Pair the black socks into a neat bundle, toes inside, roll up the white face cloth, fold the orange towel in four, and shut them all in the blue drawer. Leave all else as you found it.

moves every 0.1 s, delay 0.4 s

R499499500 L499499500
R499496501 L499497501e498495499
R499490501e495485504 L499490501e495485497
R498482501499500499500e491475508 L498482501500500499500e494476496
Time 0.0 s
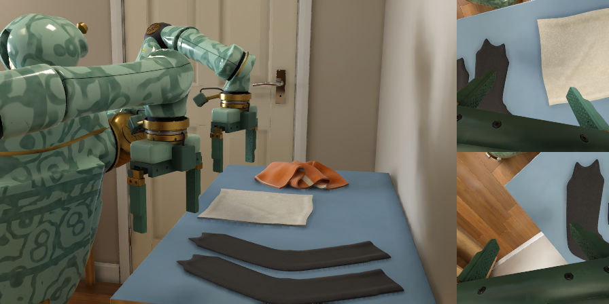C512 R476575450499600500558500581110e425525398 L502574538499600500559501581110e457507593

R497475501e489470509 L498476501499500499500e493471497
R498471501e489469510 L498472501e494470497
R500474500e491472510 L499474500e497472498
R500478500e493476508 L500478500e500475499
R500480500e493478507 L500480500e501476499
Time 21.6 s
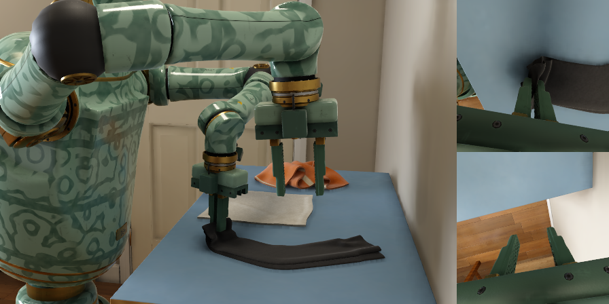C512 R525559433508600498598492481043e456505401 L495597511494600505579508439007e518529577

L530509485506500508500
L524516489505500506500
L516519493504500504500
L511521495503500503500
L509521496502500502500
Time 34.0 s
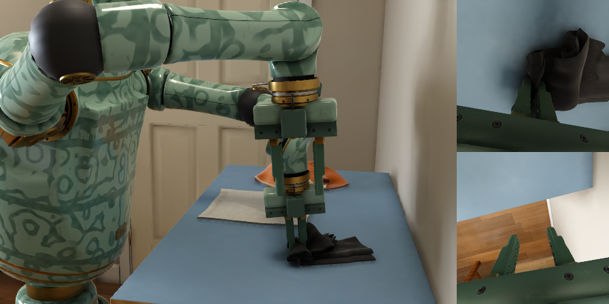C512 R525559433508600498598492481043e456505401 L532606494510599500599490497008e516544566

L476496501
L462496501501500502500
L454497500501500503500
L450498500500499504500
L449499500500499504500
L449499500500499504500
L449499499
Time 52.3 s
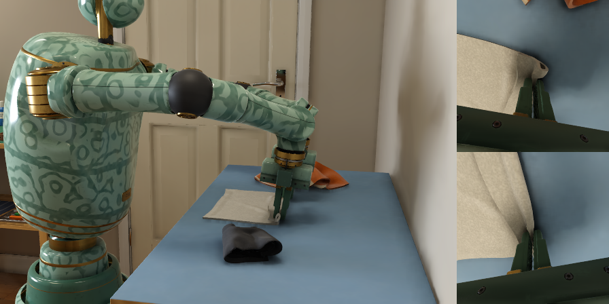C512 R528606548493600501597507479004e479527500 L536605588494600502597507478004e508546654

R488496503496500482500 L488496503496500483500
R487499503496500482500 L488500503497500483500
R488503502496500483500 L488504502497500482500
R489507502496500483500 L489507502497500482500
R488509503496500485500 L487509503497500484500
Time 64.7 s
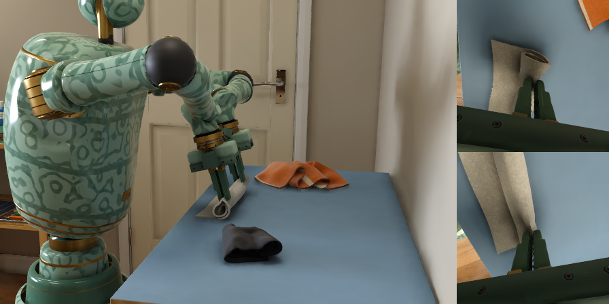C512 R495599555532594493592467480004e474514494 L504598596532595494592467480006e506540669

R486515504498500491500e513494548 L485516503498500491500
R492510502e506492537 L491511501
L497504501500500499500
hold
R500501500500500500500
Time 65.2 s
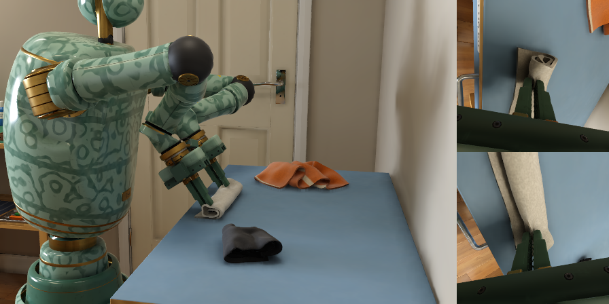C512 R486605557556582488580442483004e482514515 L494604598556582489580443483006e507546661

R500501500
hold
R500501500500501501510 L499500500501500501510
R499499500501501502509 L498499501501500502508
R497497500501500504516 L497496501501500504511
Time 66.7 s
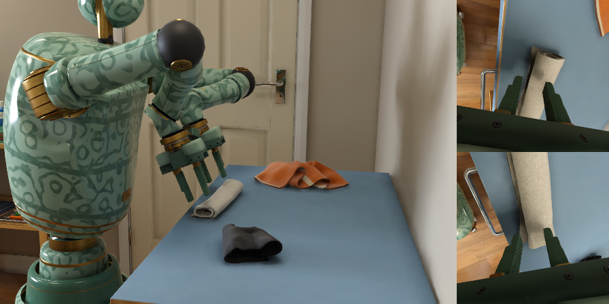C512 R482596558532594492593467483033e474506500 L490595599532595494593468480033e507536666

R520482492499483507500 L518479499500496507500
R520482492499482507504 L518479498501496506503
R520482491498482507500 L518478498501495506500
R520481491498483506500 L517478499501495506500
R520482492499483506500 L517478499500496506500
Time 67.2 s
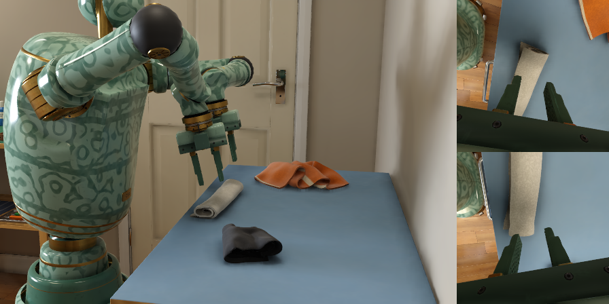C512 R491586554518598499598482511036e466501490 L498583598517598497598483487036e506528670

R520482492499483507503 L517478499500496507503
R520482491498483507500 L518479499501496507500e500491495
R518483492498484506500 L516480499501496506500e500492494
R511490495499489503500 L509487499
R503496498500496501500
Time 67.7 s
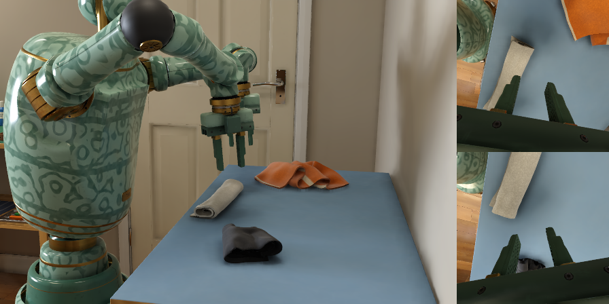C512 R503576549505600501590495542043e464498490 L508571597505600500600495495042e505520670

hold
hold
B500501500
B501506500
B502516500
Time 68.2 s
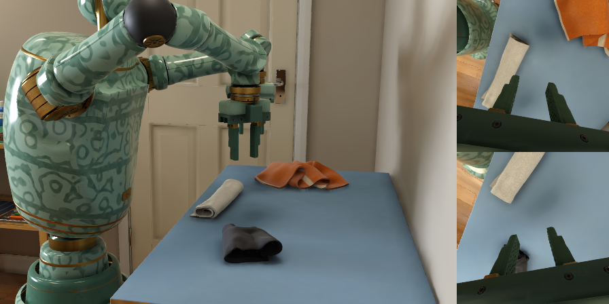C512 R508572547499600500583501556043e465497492 L513566597499600501600501498042e505518668

L501500502 B504527500
B506537501
B507547501
R500500501 B508554500
B509560500
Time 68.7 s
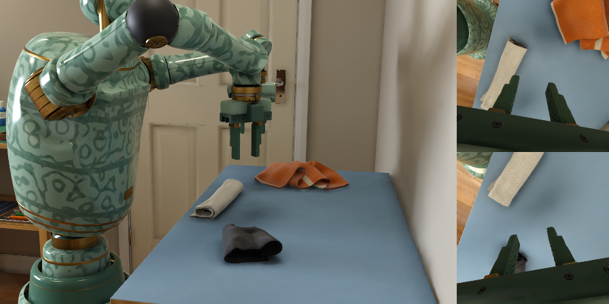C512 R510572553500600500583500556043e467497498 L515566603500600501600500498042e507518675

B509564501
B510565501
B510565501
B509563501
B508557501
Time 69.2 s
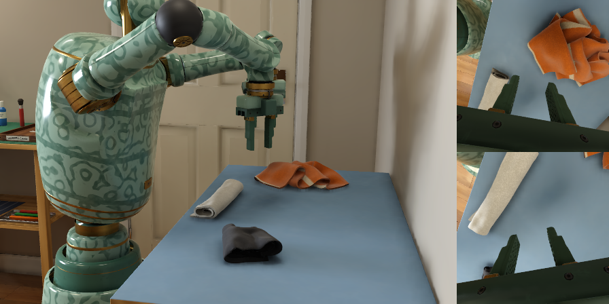C512 R520572582500600500583500556043e477497527 L525566632500600501600500499042e517518704

B508550501
B507542500
B505533500
B503522501
B501510500
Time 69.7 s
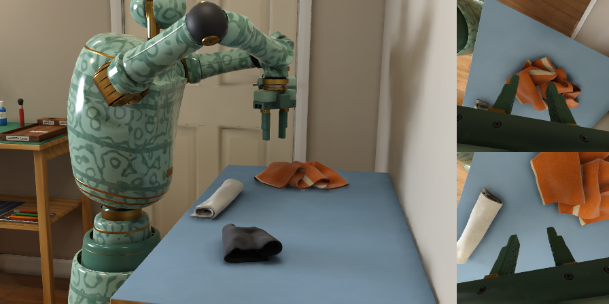C512 R531572613500600500582501557043e488497558 L536566663500600501600500499042e528518735

hold
hold
hold
hold
R499507500500499500500
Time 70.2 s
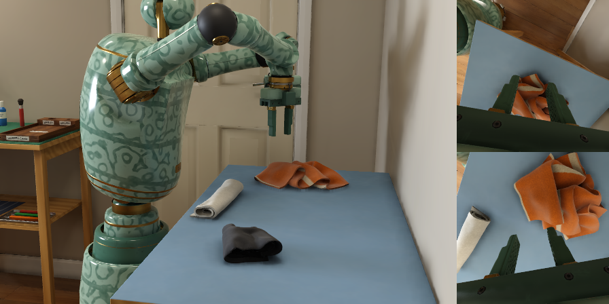C512 R534572623500600500582501557043e492497567 L539566673500600501600500499042e531518744

R498527497501497499500
R497544497501495498500
R497549497501494498500
R496549497502493498500
R496549497502493497500
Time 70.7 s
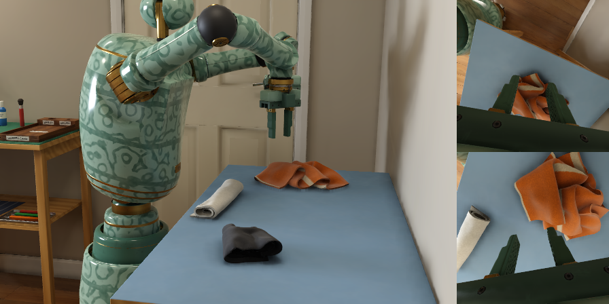C512 R534577622500600500581500558043e493499566 L539566673500600501600500499042e531518744

R497545497501495497500
R498533498
R499520500
R500509500
R499503500
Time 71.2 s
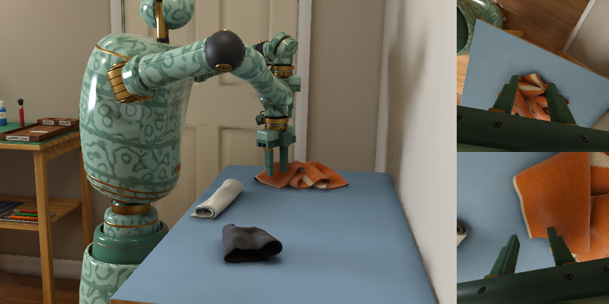C512 R532604620504600503574495567043e497514564 L539566672500600501600500499042e531518744

R499502500500500501500
R499501500
hold
hold
hold
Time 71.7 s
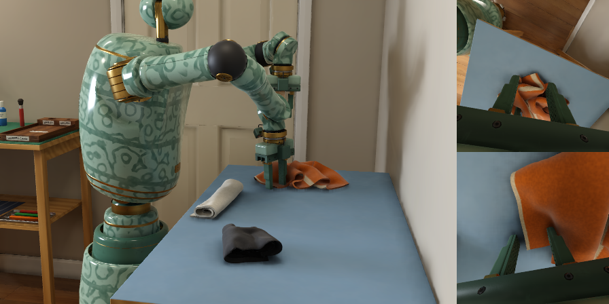C512 R532608621504600503574494568043e498517564 L539566672500600501600500499042e531518744

R500502500500500501486
R502502502
R503501503499500501490
R503501504499500500490
R503502504500500500490
R504502504500500500490
R503501503500500501494
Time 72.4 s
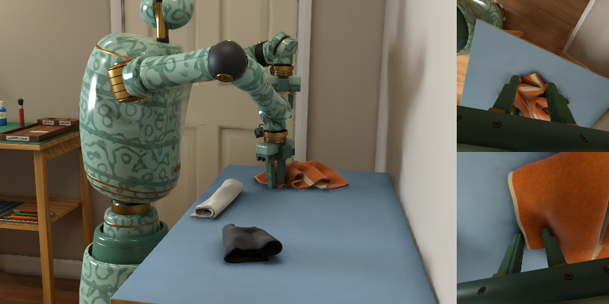C512 R533608621504600504573494568022e498517565 L539566673500600501600500499042e531518744

R502501502
hold
hold
R495485498
R490469495500501500490
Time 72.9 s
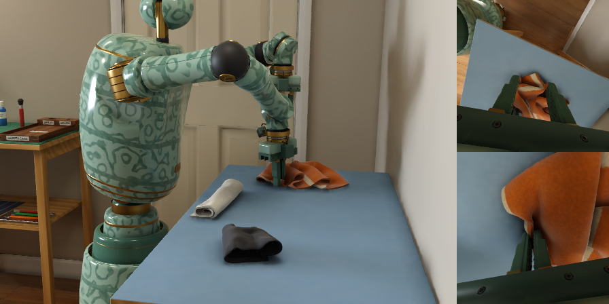C512 R535608623504600504574495568005e500517566 L539566672500600501600500499042e531518744

R486463491500505500500
R484466488499510502500
R483470486499514503500
R483473484499517503500
R483477482498519502500
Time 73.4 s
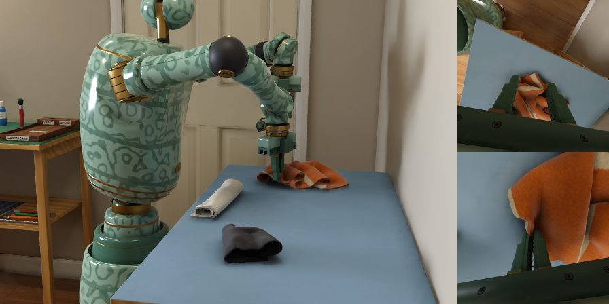C512 R532600621505600504574494567004e495511562 L539566673499600501600501499042e531518744

R484481480498520502500 L498500498
R487488477499520502500 L490503488500497500500
R491496474500519502500 L482507476500495500500
R494504470500519501500 L475510466500493499500
R497511468500519501500 L472512462499491499500
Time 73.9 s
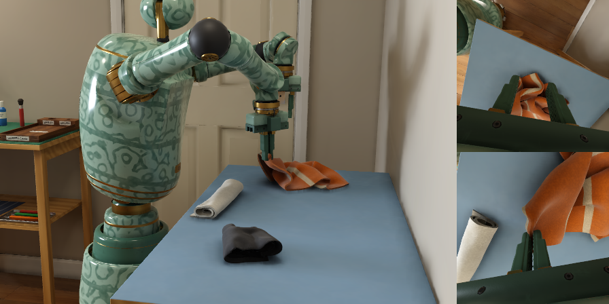C512 R524586613502600501590498543004e485504554 L539566672500600501600500499042e531518744

R498513469500518500500 L472512464499491500500
R498513470499515500500e483516482 L475512469499491500500
R497512472499511500500 L479511475499492500500
R496511473499508500500 L482510480499492500503
R495511474500506500500e482514486 L485510483499492500500
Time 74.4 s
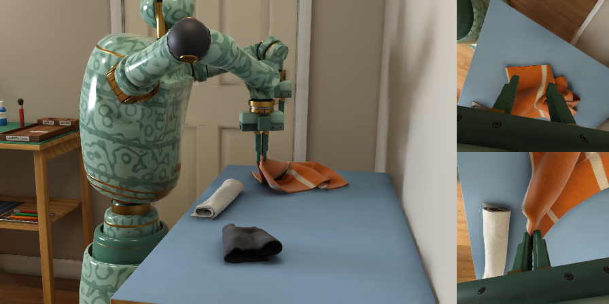C512 R520587597500600501600500508004e475507544 L527571657500600501599500511042e533517728

R495509477500505500500e483515487 L487509485500492500500
R496505486e488510493 L492505491
R498501495
L499499501499500500500
hold
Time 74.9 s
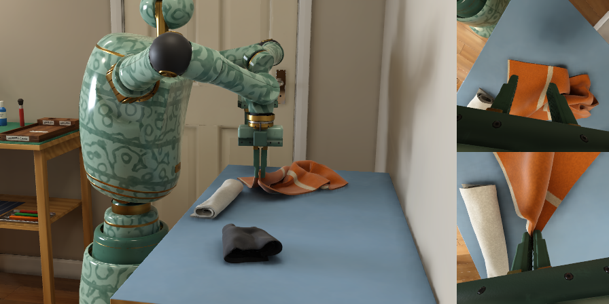C512 R518593582500600500600501491004e465516537 L517577645500600500596500527045e532517715

L500500500
hold
hold
hold
hold
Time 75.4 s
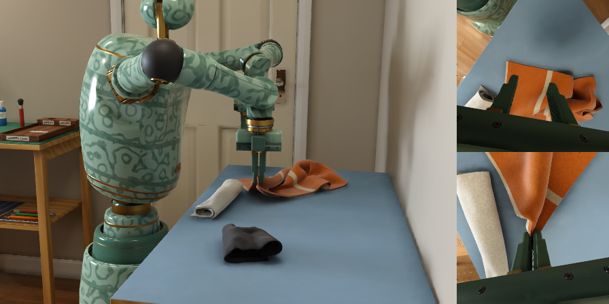C512 R518594580500600500599500490004e464516536 L516578644500600500596500529045e532517715

L496509496500499500500
L489525490500498499500
L483536485501498498500
L482539483501498497500
L482539483500497497500
L482539484500497498500
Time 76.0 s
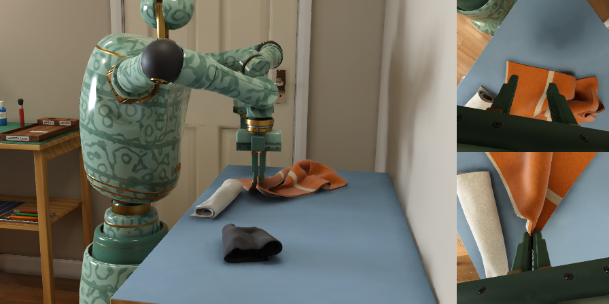C512 R518594580500600500599500490004e464516536 L514583642501600500595499531045e532520712

L486534488500498498500
L493527494
L498518499
L500509500
hold
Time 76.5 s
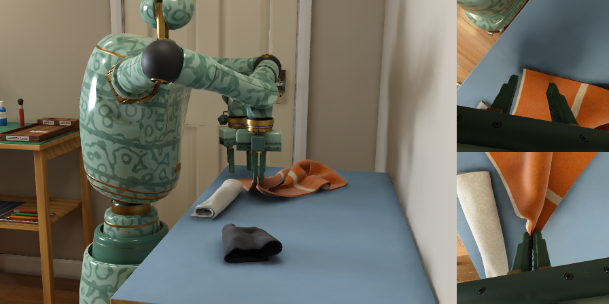C512 R518594580500600500599500490004e464516536 L505604633505600502594495535045e530531698

R500500500 L500503500
L500502500
hold
L500501500
hold
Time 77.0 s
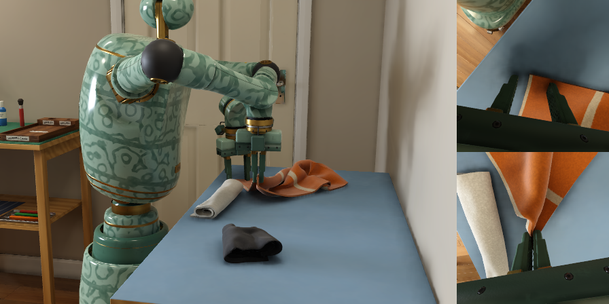C512 R518594580500600500599500490004e465516536 L504608633505600501594495535045e529534697

hold
L501501501500500500484
L503502502
L505501502500500500483
L506501503
L505502503500500500493
L506502503500500500493
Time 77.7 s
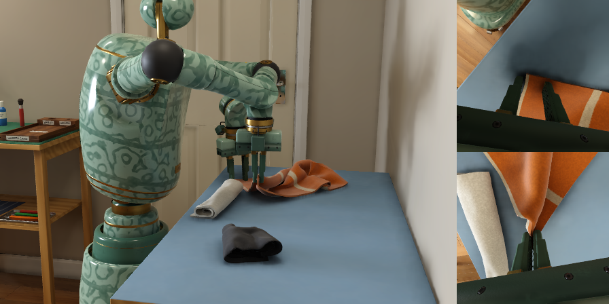C512 R518594580500600500599500490004e465516536 L505608633505600502594495535029e529534697

L505502502
L504501502
hold
hold
hold
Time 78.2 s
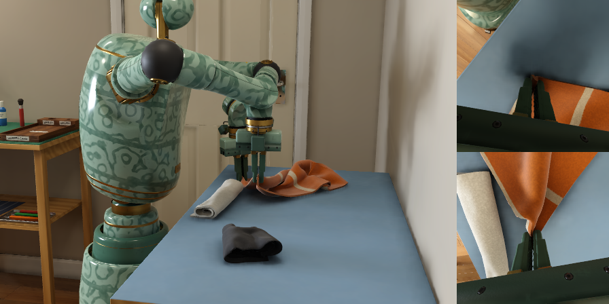C512 R518594580500600500599500490004e464516536 L507607634505600501594495535006e530534699

R496487504500504498500 L509483505501508499500
R493474507500507497500 L517465509501515499500
R490468509500508497500 L519457510501518499500
R490468509500508497500 L519457509501518498500
R491469508500508497500 L519457509501518498500
R491470508500508497500 L519458510501518498500
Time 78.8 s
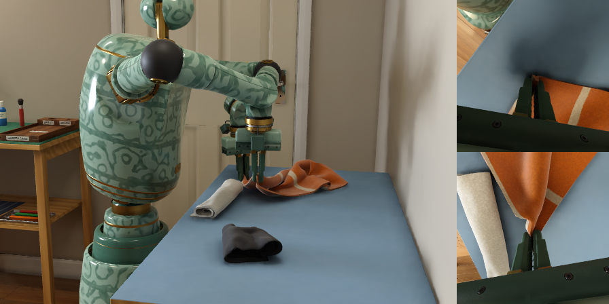C512 R517590581502600500599498486004e462515535 L511603635506600502596494527005e531529703

R491470509500508497500 L519458510501518498500
R491470510500508498500 L520457509501518498500
R493470511500508498500 L520458509502518498500e498484513
R494470511500508497500 L520459510502517498500e498487511
R494471513500508497500 L521459510501517498500
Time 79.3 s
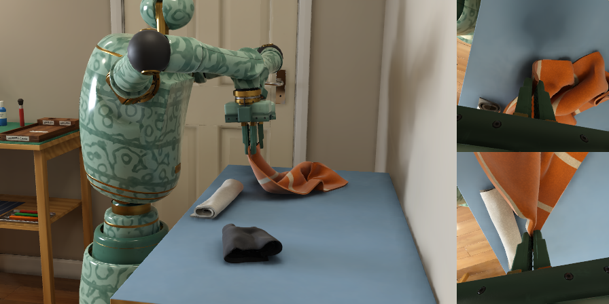C512 R512573586508600499596492472004e456510535 L521580641510600500599490494005e532517712

R495470515500509497500 L522459509501518497500
R497465520501512497500e504478511 L523459509503517495500
R498461525503515497500e507475515 L523460509504516494500
R500459529503516497500e511473519 L524460509504515493500
R503460532503516497500e517476521 L526461509504515492500
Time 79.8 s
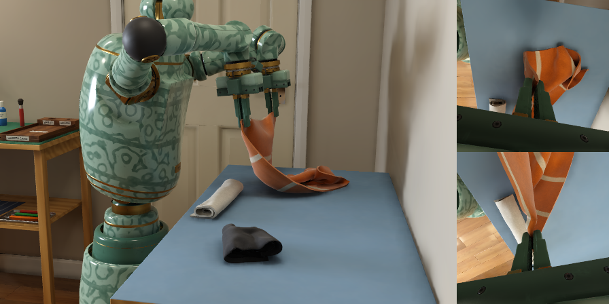C512 R509557592513599498590487458004e456503537 L533557645513599498591487461005e531509719

R504461534503516497500e520479523 L527461509504516492500
R504462535503516497500 L527462509504516492500
R505462535504516497500 L526462509503515492500
R505461535504517497500e515479530 L526461509503515492500
R504462534503517497500e516481531 L526461509504516492500
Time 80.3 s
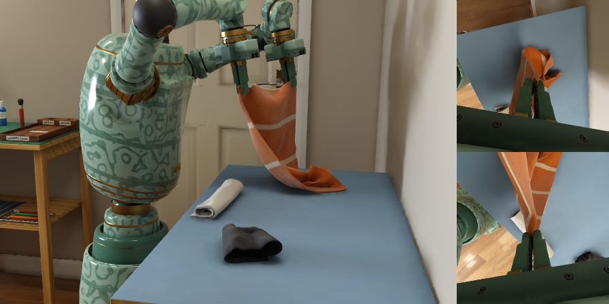C512 R509536607518598497574485434004e463489548 L547535650524597499573481434005e528501720

R504462534503516497500 L526462508504516491500e495490496
R504463536503516497500e511481536 L523464509504516491500e494490498
R503466537503516497500e512484538 L520467510504515492500e494490499
R502471537503515498500e508485538 L516471509504514494500
R501475535503514500500 L512474508504514496500
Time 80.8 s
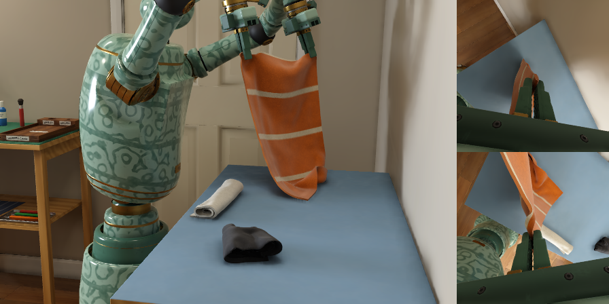C512 R512515626522598496549486414004e470477565 L562514654536593496547478415005e526497719

R499480532503513502500 L507479507504513498500
R498483530503512503500 L505483507505511500500
R498485530503512504500 L503485507505510502500e491487492
R498486530503512504500 L500485507505510502500e490486494
R497487532503512504500 L499486508505511501500
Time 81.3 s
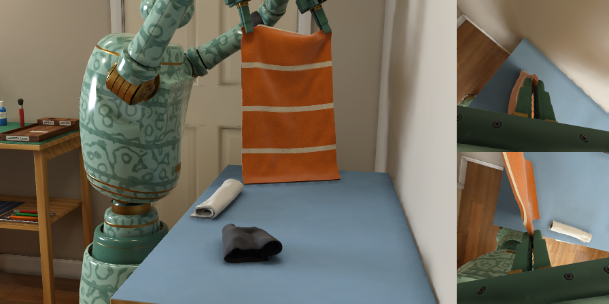C512 R513499645522597495523489403004e474468586 L571498659544590491519481404005e523492717

R496488533503512504500 L498487508505511501500
R497489533503511504500 L498488508505510502500e490488492
R496489532503511504500 L497488508505510502500
R496488532503512504500 L496487507505511502500
R497489530503511504500 L497488507505510502500
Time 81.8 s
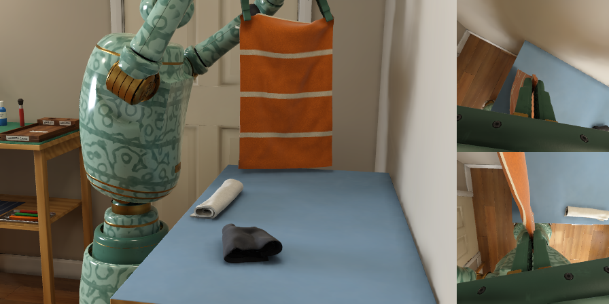C512 R512491662514599496501495400004e474465607 L572491663539592491500491400005e518487712

R498493519502507502500 L498493504503506501500
hold
L500499499501500499500
hold
hold
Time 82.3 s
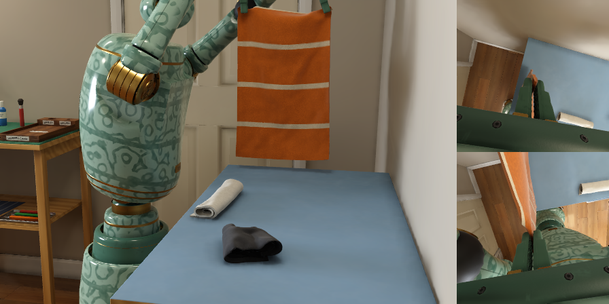C512 R510486679505600498481499402004e471467629 L571485667533594493481499402005e513482706

hold
hold
hold
hold
hold
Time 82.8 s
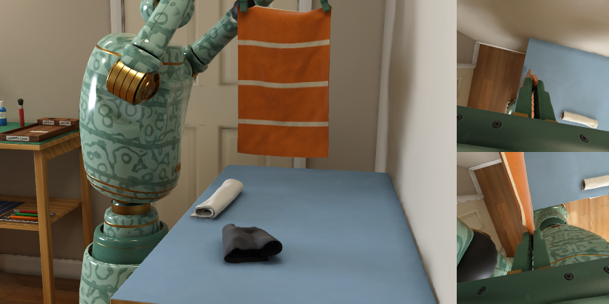C512 R510485679505600499481500402004e471467629 L571485667534594494481501402005e513482706

hold
hold
hold
hold
hold
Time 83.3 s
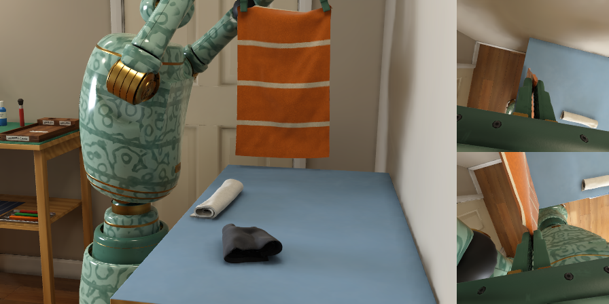C512 R510486679505600499481500402004e471467629 L571485667534594494481501402005e513482706

hold
hold
hold
hold
hold
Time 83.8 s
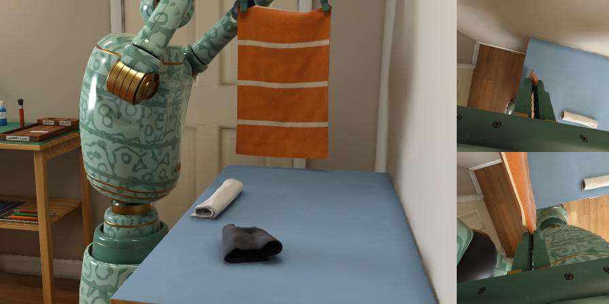C512 R510486679505600499481500402004e471467629 L571485667534594494481501402005e513482706

hold
hold
hold
hold
hold
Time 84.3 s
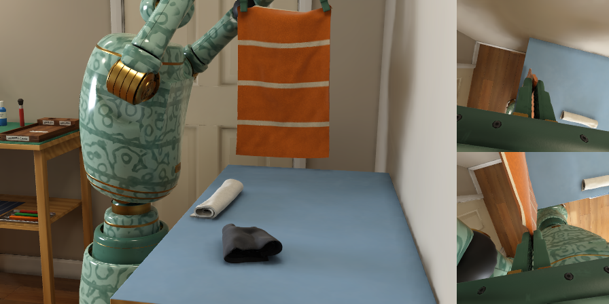C512 R510486679505600499481500402004e471467629 L571485667534594494481501402005e513482706

hold
hold
hold
hold
hold
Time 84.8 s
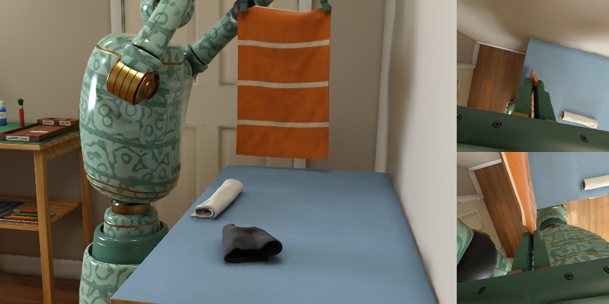C512 R510486679505600499481500402004e471467629 L571485667534594494481501402005e513482706

hold
hold
hold
hold
hold
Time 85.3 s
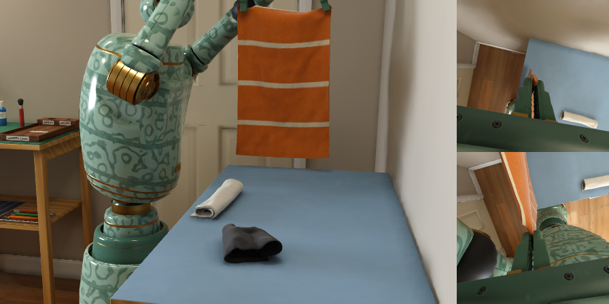C512 R510486679505600499481500402004e471467629 L571485667534594494481501402005e513482706

hold
hold
hold
hold
R497508489498500501500 L498508488498501501500
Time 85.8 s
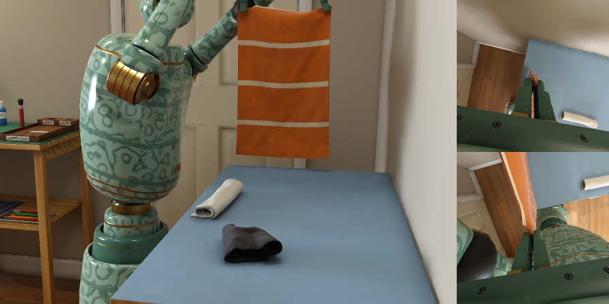C512 R510486679505600499481500402004e471467629 L571485667534594494481501402005e513482706

R495517476496500502500 L496517476496502502500
R495521469496501502500 L496521470496502502500
R495521469495501502500 L496521470496501501500
R494522470495500502500 L495522470495502501500
R494523470495500502500 L494523469494502502500
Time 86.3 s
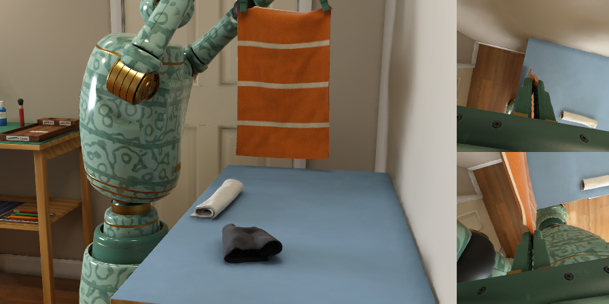C512 R510488677505600496481497402004e473466621 L571487664533594492480498402006e515484706

R494524468494501502500 L495524468494502502500
R494524467493501502500 L495525468495502502500
R494525468493501502500 L494526468494502501500
R494526467493501502500 L494527466494502501500
R494528466493500502500 L494529466494502502500
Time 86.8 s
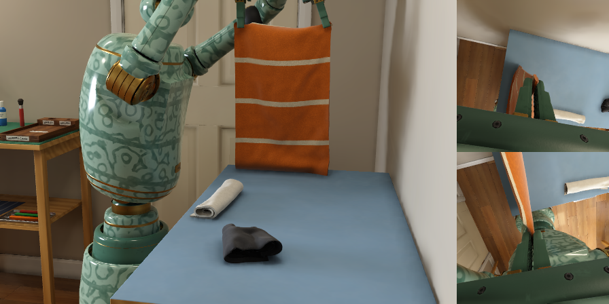C512 R507501659501599488481489403004e477467601 L568500647529594482477489403006e520493704

R493530465493500503500 L494530465494503502500
R493529467494500502500 L494530467494502501500
R494528470495500502500 L494529469495502501500
R494528471495500502500 L494529471495502501500
R493529471495501502500 L494529471495501501500
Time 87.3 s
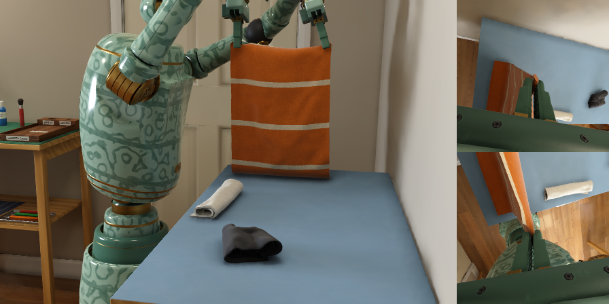C512 R504516641498597477481477405004e479472585 L565515629525592472474478406006e524504699

R493530470495501501500 L494530471495501501500
R493531470494500501500 L494531470496502501500
R493531470494500502500 L494532470496502501500e496518486
R494530471495500502500 L494531470495501501500e496517486
R494530471495500501500 L494531471495501501500e495517485
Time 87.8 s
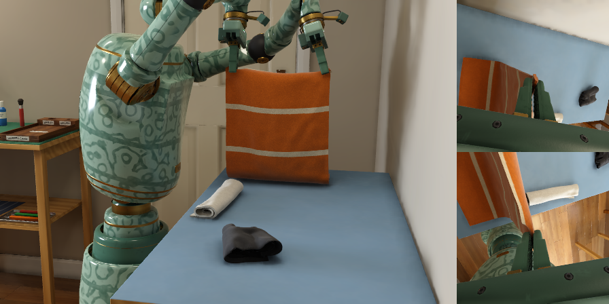C512 R501532624495595468481468407004e480479571 L562531612522590462472469409006e525516692

R494530471495500501500 L494531472495502501500
R494528478496500501500 L496529478496501501500
R496525489497500501500 L498526489497501502500
R501519510 L501519509500500503500
R506514529501500500500 L506513529502499504500
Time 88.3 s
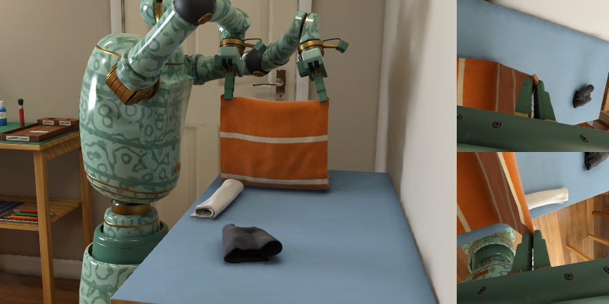C512 R498549608492591459482459411004e479488561 L559549596518587455471461413006e522525683

R508512541503500499500 L508512542503499505500
R509513544504500499500 L508513545504499505500
R508514542504500499500 L507514542506500506500
R507515539505500499500 L506515540506500506500
R507516538505500499500 L506516539506500506500
